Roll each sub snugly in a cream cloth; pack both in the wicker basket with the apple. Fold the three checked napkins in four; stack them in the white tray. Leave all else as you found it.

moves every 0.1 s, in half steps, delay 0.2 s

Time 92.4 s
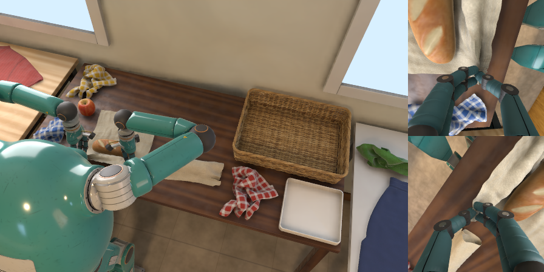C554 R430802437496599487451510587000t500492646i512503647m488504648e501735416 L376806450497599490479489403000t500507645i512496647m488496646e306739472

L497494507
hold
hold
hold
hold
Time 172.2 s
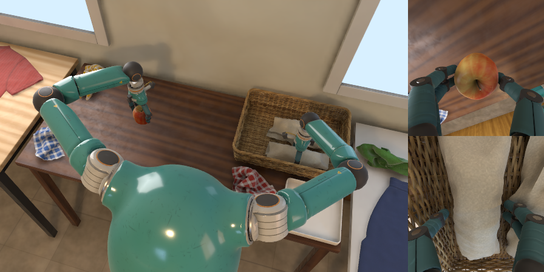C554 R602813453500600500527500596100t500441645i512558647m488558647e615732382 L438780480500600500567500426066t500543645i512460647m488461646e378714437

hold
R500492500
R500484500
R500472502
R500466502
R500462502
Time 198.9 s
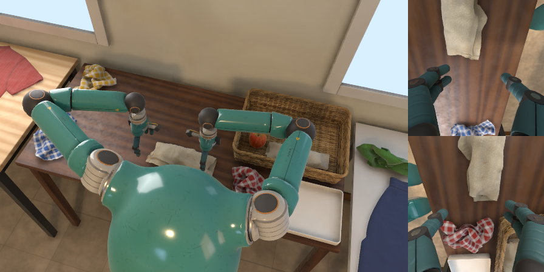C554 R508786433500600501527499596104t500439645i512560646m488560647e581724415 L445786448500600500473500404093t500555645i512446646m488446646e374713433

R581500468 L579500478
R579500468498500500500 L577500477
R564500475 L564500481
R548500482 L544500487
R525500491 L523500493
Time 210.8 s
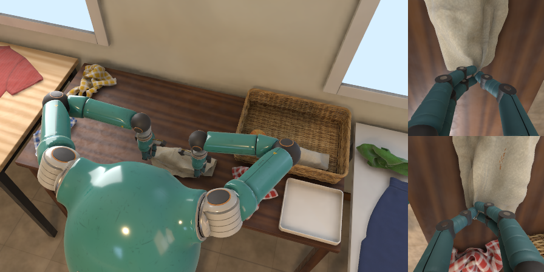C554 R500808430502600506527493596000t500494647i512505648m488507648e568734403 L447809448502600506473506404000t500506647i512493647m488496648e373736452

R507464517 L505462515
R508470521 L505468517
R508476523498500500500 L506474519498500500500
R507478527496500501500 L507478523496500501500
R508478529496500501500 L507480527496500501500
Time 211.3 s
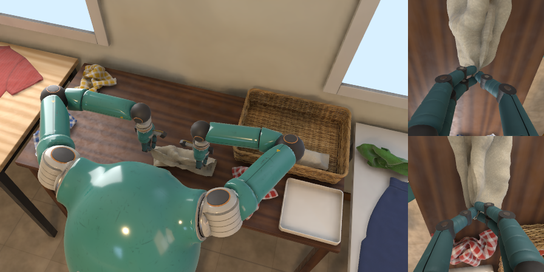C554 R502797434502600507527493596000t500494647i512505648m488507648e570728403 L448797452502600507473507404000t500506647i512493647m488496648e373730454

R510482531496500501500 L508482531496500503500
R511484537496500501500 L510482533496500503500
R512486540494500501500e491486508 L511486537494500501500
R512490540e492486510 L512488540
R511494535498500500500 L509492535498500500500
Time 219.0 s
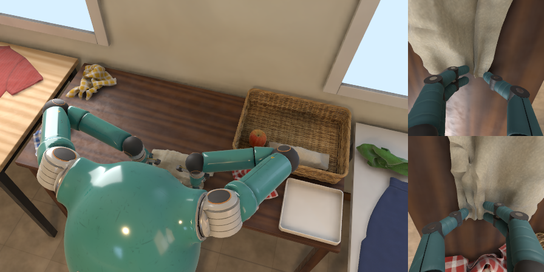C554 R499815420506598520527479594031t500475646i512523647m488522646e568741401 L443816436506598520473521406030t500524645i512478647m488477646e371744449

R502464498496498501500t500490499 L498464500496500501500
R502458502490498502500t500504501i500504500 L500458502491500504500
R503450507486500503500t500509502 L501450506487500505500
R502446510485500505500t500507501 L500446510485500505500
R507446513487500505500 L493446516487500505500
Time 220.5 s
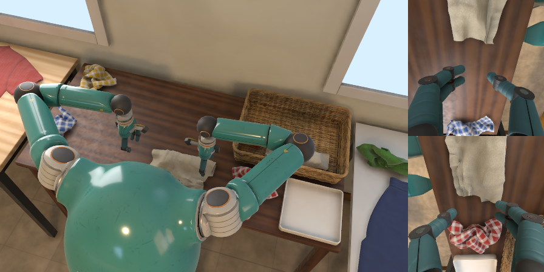C554 R506788427500600500527500596070t500456645i512543647m488543646e575721399 L431788448500600500473500404040t500529645i512472647m488472646e357719447

hold
B501496500
B504490500
B506483500
B508477500
B510471500
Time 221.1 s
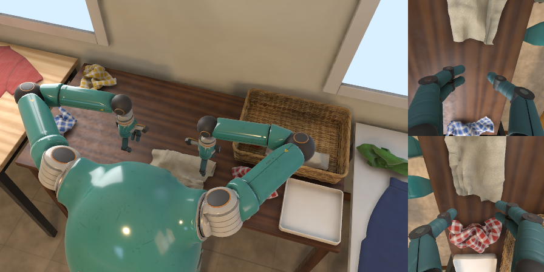C554 R506788427500600500527500596070t500456645i512543647m488543646e576720399 L431788448500600500473500404040t500529645i512472647m488472646e359719447

L502500500 B511468500
B512466499
B512466499
B512467500
B511470500
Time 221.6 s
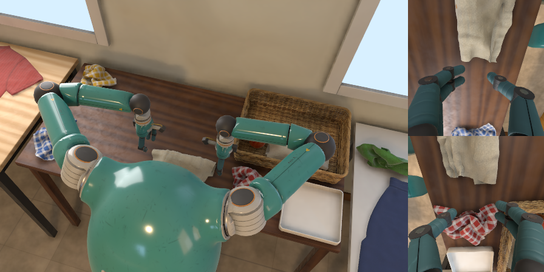C554 R524788428500600500527500596070t500456645i512543647m488543646e593721400 L449788449500600500473500404040t500529645i512472647m488472646e375720448

B509475500
R498500500 B507480500
B504486500
B502493500
hold
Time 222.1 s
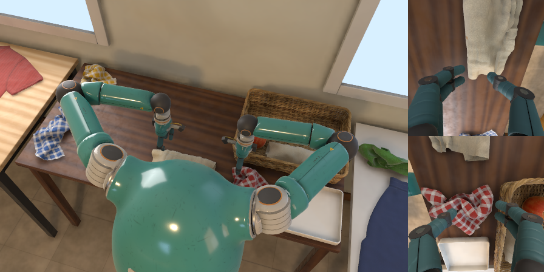C554 R539789429500600500527500596070t500456645i512543647m488543646e609721401 L464788450500600500473500404040t500529645i512472647m488472646e391720449

hold
hold
hold
hold
hold
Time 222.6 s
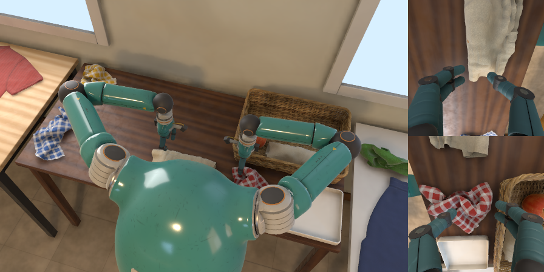C554 R541788429500600500527500596070t500456645i512543647m488543646e610721401 L467788450500600500473500404040t500529645i512472647m488472646e393720449

hold
R488500502t500494500i500506500m500506500 L477500507
R477498507t500489500i500511500m500511500 L451498512
R462496512 L424496519
R450496514 L407496522
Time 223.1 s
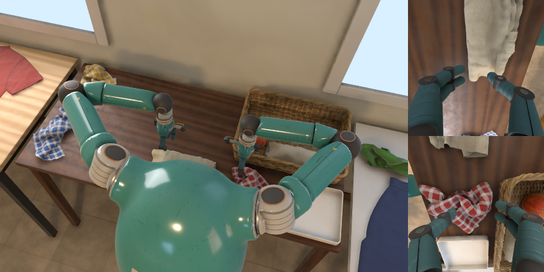C554 R541788429500600500527500596070t500456645i512543647m488543646e610721402 L466788450500600500473500404040t500529645i512472647m488472646e392719448

R446498515 L401496523
R446498517 L405496523
R446498517500498500500 L412496521
R444498515 L420496520
R444498515 L428498518
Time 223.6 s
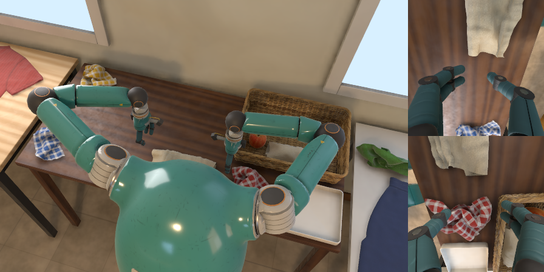C554 R528788432500600500527500596091t500445645i512553647m488553646e599723411 L442787456500600500473500404040t500529645i512472647m488472646e374710432

R444498517 L436498517
R444500517 L444498515
R444500517e446498527 L453498511
R442500517e446496525 L463498509
R442500517 L473498505
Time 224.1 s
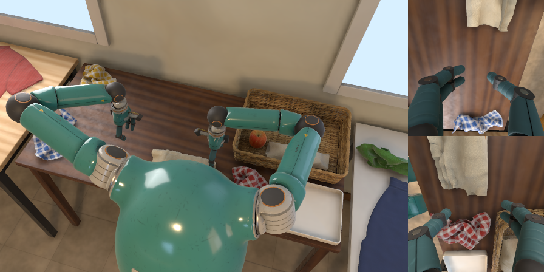C554 R513787437500600500526500596091t500445645i512553647m488553646e585724420 L423786461500600500472500404040t500529645i512472647m488472646e367703420

R442502515500498500500 L484500503
R442502515 L492500502
R440510518
R440518518502498502500
R440524518
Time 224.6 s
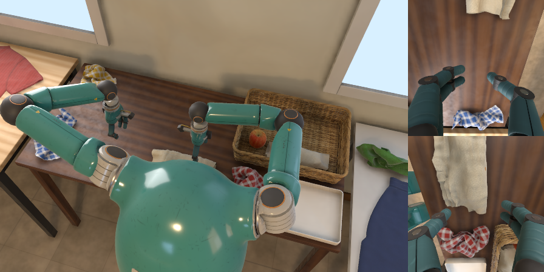C554 R497788441500600499525500597091t500445645i512553647m488553646e570724426 L416786462500600500472500404040t500529645i512472647m488472646e365701416

R442528517
R452524515500498500500
R463518511
R481510506
hold
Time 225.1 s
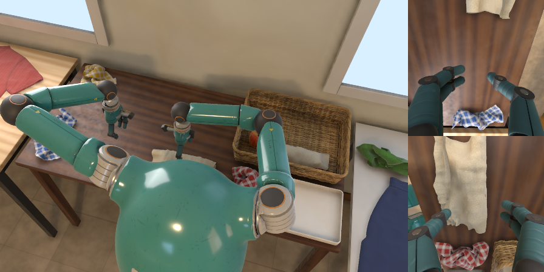C554 R482794446500600500524500597091t500445645i512553647m488553646e554729428 L416786462500600500473500404040t500529645i512472647m488472646e365701416

hold
hold
R500510500
R498524500
R498538498
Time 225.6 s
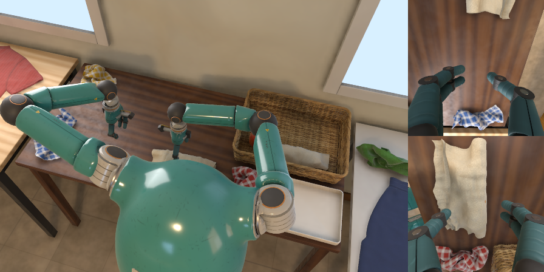C554 R480795446500600500524500597091t500445645i512553647m488553646e552729428 L416786462500600500473500404040t500529645i512472647m488472646e365701416

R500544498e495518497
R500544498
R500540500
R500538500
R500536500
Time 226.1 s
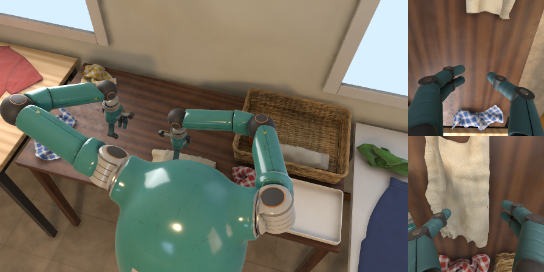C554 R479804446500600500524500597091t500445645i512553647m488553646e550734427 L416786462500600500473500404040t500529645i512472647m488472646e365701416

R500532500
R500528498
R500520500
R500514500
R500508500
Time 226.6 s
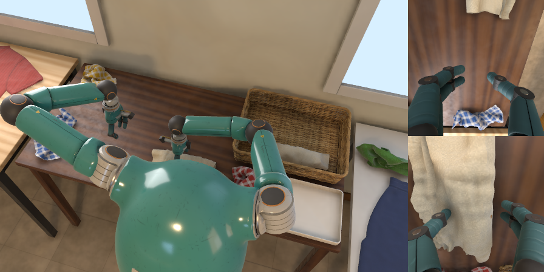C554 R479813446500600500524500597091t500445645i512553647m488553646e549739426 L416786462500600500473500404040t500529645i512472647m488472646e365701416

hold
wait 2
Rt500507500i500495500m500495500
hold
Rm500494500
Rt500502500i500495500m500495500
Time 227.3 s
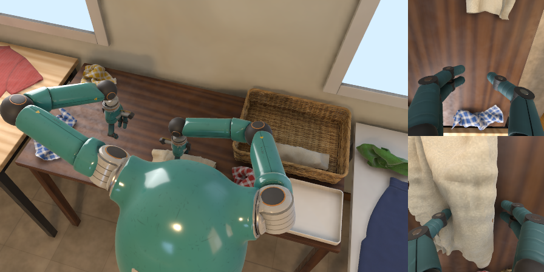C554 R479816446500600500524500597087t500448645i512552647m488552646e549740425 L416786462500600500473500404040t500529645i512472647m488472646e365701416

Ri500495500m500495500
Rt500501500i500495500m500495500
Rt500502500i500495500m500495500
Rt500503500i500495500m500495500
Rt500504500i500495500m500495500
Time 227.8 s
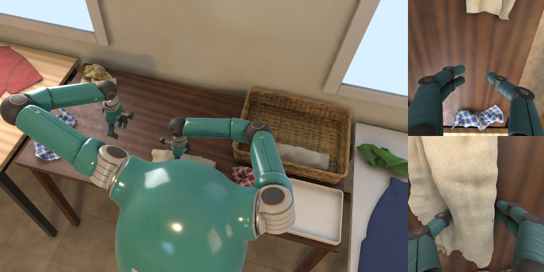C554 R479815446500600500524500597076t500452645i512545647m488544646e549740425 L416786462500600500473500404040t500529645i512472647m488472646e365701416

Rt500504500i500495500m500495500
Rt500505500i500495500m500495500
Rt500505500i500495500m500495500
Rt500505500i500495500m500495500
Rt500501500i500495500
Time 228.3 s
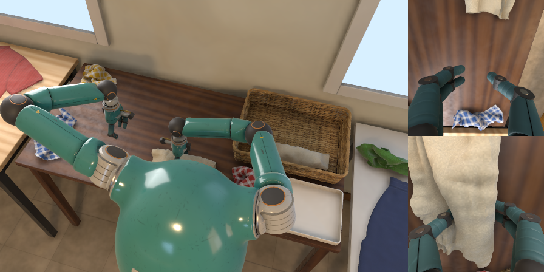C554 R479815446500600500524500597066t500456645i512538647m488539646e549740425 L416786462500600500473500404040t500529645i512472647m488472646e365701416

Ri500495500m500495500
Rt500501500i500495500
Rt500501500i500495500m500495500
Rt500501500i500495500m500499500
Rt500501500i500494500
Rt500501500
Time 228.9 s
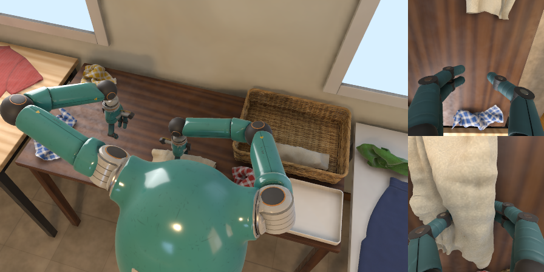C554 R479815446500600500524500597065t500454645i512535647m488536647e549740425 L416786462500600500473500404040t500529645i512472647m488472646e365701416

Ri500494499
Rt500501500i500494499
Rt500501500i500494499
hold
Ri500494499
hold
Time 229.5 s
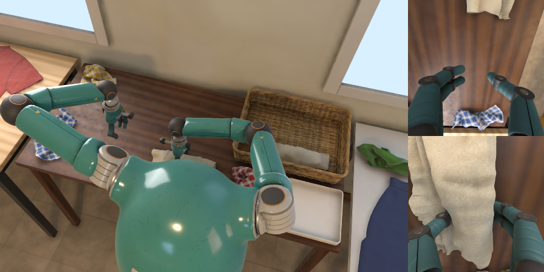C554 R479816446500600500524500597066t500452645i512533647m488536647e549740425 L416786462500600500473500404040t500529645i512472647m488472646e365701416

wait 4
Rt500504500i500497499m500498499
Rt500508500i500495499m500495499
Rt500509500i500494499m500495499
hold
hold
hold
R500496500
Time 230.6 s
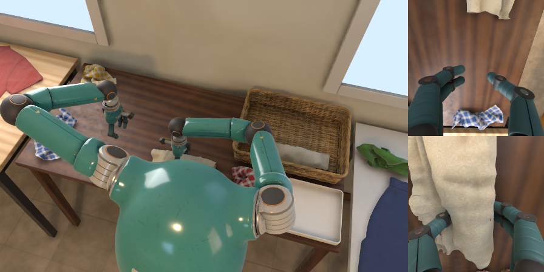C554 R479815446500600500524500597064t500452645i512533647m488535646e549740425 L416786462500600500473500404040t500529645i512472647m488472646e365701416

R500490500
R500482502
R500474502500502500500
R500468500
R500466500500502500500
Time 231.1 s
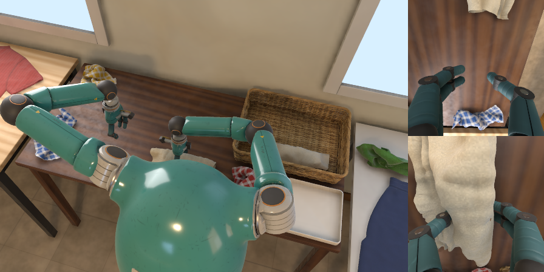C554 R479813446500600500524500597064t500453645i512533647m488535646e549739426 L416786462500600500473500404040t500529645i512472647m488472646e365701416

R500462500e503474506
R500460500e503472506
R503456504500502500500e505472505
R505452505
R508444511
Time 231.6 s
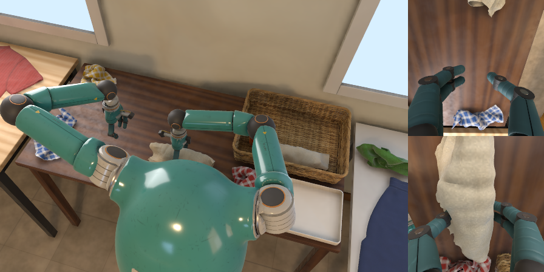C554 R479803446500600500525500597064t500453645i512533647m488535646e550734427 L416786462500600500473500404040t500529645i512472647m488472646e365701416

R511442512
R513436516500502498500
R513434516
R511444514500502500500
R509458513
